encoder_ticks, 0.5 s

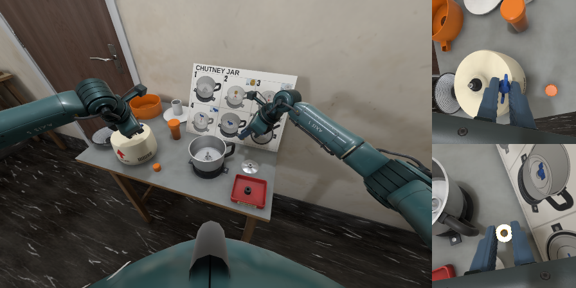R joints 57 30 -52 76 -107 70 -29, 602 -117 100, 27 48 -83, 88 -48 1, 19. L joints 78 53 -80 105 -124 73 -1, 564 246 170, 55 1 -84, -69 -56 -46, 15. Torso joints 398. Base. Head -1 44. Camera 111 -2 530, 72 -2 -70, -3 -100 0
2696,2385,1451,2913,825,2845,1716,19,2935,2653,1138,3248,636,2876,2041,15,398,0,0,2048,2032,2552

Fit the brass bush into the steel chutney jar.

2715,2361,1422,3092,671,2892,2089,0,2935,2653,1138,3248,636,2876,2041,0,398,0,0,2048,2031,2551
